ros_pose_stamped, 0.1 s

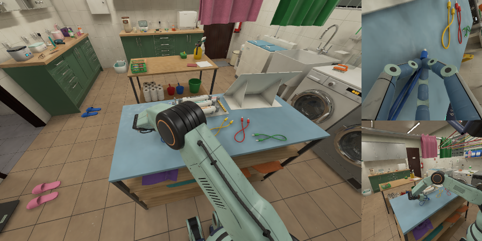R 513 95 35, 7 -84 -54, -86 -33 39, 1, tips 0 -8 147, 6 3 148, -7 8 148. Base. Head -12 46. Camera 55 194 609, 68 -14 -72, -20 -98 0
pose: {position: {x: 0.5131, y: 0.0952, z: 0.0349}, orientation: {x: 0.770, y: -0.424, z: 0.265, w: 0.397}}
gripper: {position: 0.0007}
thumb: {thumb_x: 0.0000, thumb_y: -0.0076, thumb_z: 0.1473}
index: {index_x: 0.0062, index_y: 0.0030, index_z: 0.1478}
middle: {middle_x: -0.0069, middle_y: 0.0080, middle_z: 0.1478}
base: {forward: 0.0000, left: 0.0000, turn_left: 0.000}
head: {pan: -0.201, tilt: 0.800}

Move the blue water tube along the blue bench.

pose: {position: {x: 0.5150, y: 0.0947, z: 0.0340}, orientation: {x: 0.768, y: -0.422, z: 0.267, w: 0.401}}
gripper: {position: 0.0000}
thumb: {thumb_x: 0.0000, thumb_y: 0.0017, thumb_z: 0.1425}
index: {index_x: -0.0049, index_y: -0.0033, index_z: 0.1409}
middle: {middle_x: 0.0030, middle_y: -0.0019, middle_z: 0.1409}
base: {forward: 0.0000, left: 0.0001, turn_left: 0.000}
